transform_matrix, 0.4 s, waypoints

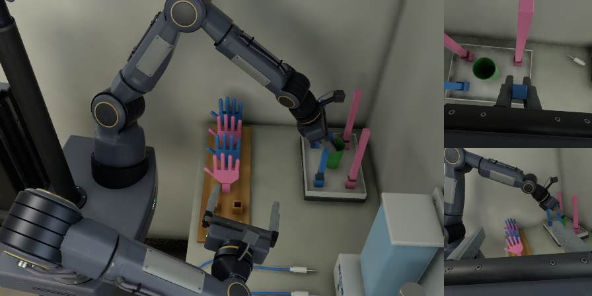R 448 -98 367, -2 100 -7, 98 0 -21, 110. L 626 260 191, 54 8 -84, 14 -99 0, 15. Base. Camera 518 -654 1112, -14 67 -73, 98 20 -1
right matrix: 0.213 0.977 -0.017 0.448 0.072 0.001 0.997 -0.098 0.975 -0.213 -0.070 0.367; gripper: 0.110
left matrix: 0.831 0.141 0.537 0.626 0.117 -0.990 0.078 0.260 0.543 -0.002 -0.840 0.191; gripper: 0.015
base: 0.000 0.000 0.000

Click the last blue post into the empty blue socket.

right matrix: 0.212 0.977 -0.016 0.448 0.072 0.001 0.997 -0.098 0.975 -0.213 -0.070 0.367
left matrix: 0.830 0.140 0.539 0.626 0.117 -0.990 0.078 0.259 0.545 -0.002 -0.838 0.176; gripper: 0.000
base: 0.001 0.001 -0.001
